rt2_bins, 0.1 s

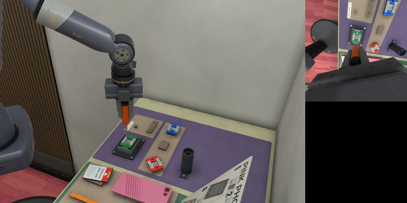R 476 -131 157, 0 -1 -100, 95 -32 0, 23. Base. Camera 267 -829 714, 33 75 -57, 92 -39 1

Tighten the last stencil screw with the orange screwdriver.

0 129 129 128 128 127 168 221 128 128 128
